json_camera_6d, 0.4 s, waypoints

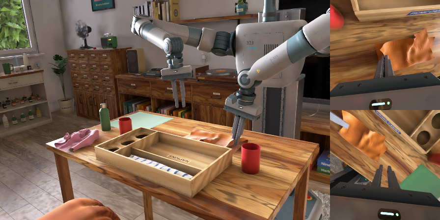R 69 -25 1236, 13 97 22, -98 8 20, 18. L 274 122 1079, -10 91 41, -76 -33 56, 2. Base. Camera 460, -6 -96 -28
{"right": {"position": [0.069, -0.025, 1.236], "rotation": [-0.176, 0.244, -0.954, -0.976, 0.084, 0.201], "gripper": 0.018}, "left": {"position": [0.274, 0.122, 1.079], "rotation": [-0.641, 0.254, -0.724, -0.761, -0.333, 0.557], "gripper": 0.002}, "base": [0.000, 0.000, 0.000]}

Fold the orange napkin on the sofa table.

{"right": {"position": [0.069, -0.025, 1.236], "rotation": [-0.181, 0.245, -0.952, -0.975, 0.083, 0.206], "gripper": 0.018}, "left": {"position": [0.274, 0.121, 1.078], "rotation": [-0.640, 0.254, -0.725, -0.761, -0.333, 0.556], "gripper": 0.022}, "base": [0.000, 0.000, 0.000]}
